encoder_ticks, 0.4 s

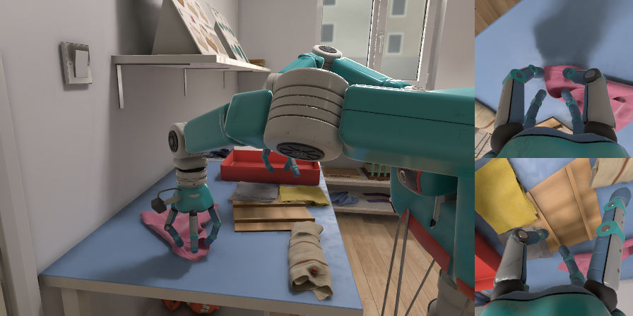R joints 112 70 -96 121 108 -75 42, 403 -218 129, 0 1 -100, 89 46 1, 27, tips 0 -20 123, 92 0 112, 0 20 123, -95 0 110. L joints 105 19 -102 53 -64 74 66, 574 41 37, 0 1 -100, 96 28 0, 41, tips 0 27 123, 27 0 123, 0 -27 123, -27 0 123. Torso joints 296. Base. Camera 405 646 371, 12 -96 -24, -99 -13 0
3327,2841,953,3424,3281,1200,2522,27,0,-20,123,92,0,112,0,20,123,-95,0,110,3247,2265,885,2651,1320,2887,2794,41,0,27,123,27,0,123,0,-27,123,-27,0,123,296,0,0,2048

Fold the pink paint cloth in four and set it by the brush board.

3327,2841,953,3424,3281,1200,2522,27,0,-21,123,96,0,108,0,20,123,-97,0,108,3232,2259,878,2650,1312,2869,2806,37,0,25,124,26,0,123,0,-26,123,-26,0,123,296,0,0,2048
